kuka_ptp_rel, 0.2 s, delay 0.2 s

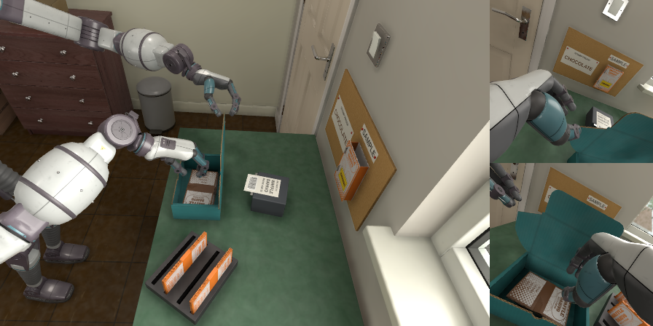R joints 62 34 -58 110 11 -70 65, 745 -36 888, 25 13 -96, 97 1 25, 30, tips 22 33 153, 30 83 155, 6 84 154. L joints 56 47 -40 97 48 -33 77, 837 196 953, 29 -77 -57, -94 -35 0, 31, tips 22 -32 153, 30 -83 154, 6 -83 155. Torso joints 493. Base. Camera 874 -661 1570, 4 70 -71, 100 1 7

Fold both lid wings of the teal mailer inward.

R: PTP_REL {A1 -3.25, A2 4.04, A3 4.92, A4 0.75, A5 4.19, A6 6.35, A7 3.13}
R: GRIP(30.2)
L: PTP_REL {A1 0.03, A2 -0.06, A3 0.01, A4 0.03, A5 -0.11, A6 -0.09, A7 0.06}
